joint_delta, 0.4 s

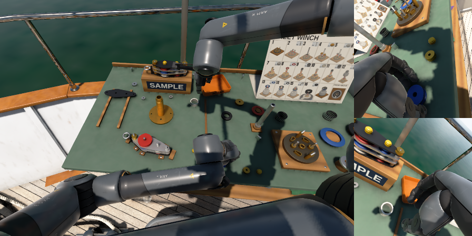R joints 104 66 -110 103 -113 61 -87, 581 -187 164, 0 0 -100, 91 -42 0, 30, tips 16 23 124, 26 70 124, 6 70 125, -13 40 67. L joints 34 8 -79 106 18 -68 25, 309 -223 22, 1 3 -100, -33 94 2, 46, tips 17 -15 124, 26 -78 125, 6 -78 125, -13 -40 67. Torso joints 713. Base. Head -10 54. Camera 122 -13 608, 58 -10 -81, -17 -99 0

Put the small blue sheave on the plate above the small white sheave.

R500500500500500500500501t500500500i500502501m500500500r500500500 L499499500494504504498501t500500500i500501500m500500500r500500500 B500500500
